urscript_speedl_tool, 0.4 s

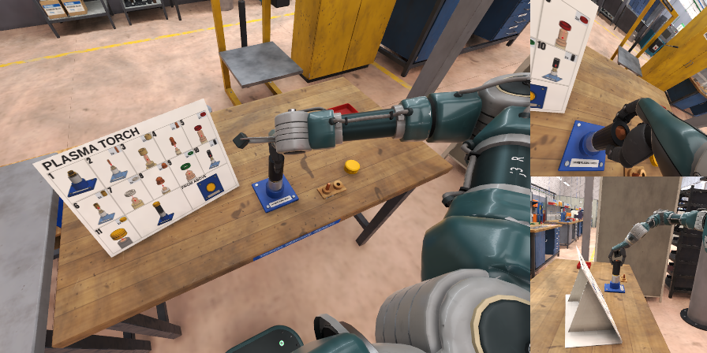R 31 498 433, 1 100 -1, -9 1 100, 37, tips 16 19 124, 24 71 125, 6 71 125, -10 40 58, -21 40 53. Base. Head -24 53. Camera 660, 0 80 60, 100 0 0

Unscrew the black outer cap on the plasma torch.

speedl(in_tool([0.002, -0.003, 0.001, 0.01, 0.00, -1.55]), a=5)
rq_move(197)
set_thumb([-0.003, 0.000, 0.000])
set_index([0.000, 0.000, 0.000])
set_middle([0.000, 0.000, 0.000])
set_ring([-0.001, 0.002, -0.002])
set_little([-0.001, 0.002, -0.004])
set_base([0.000, 0.000, 0.000])
set_head([0.00, 0.00])
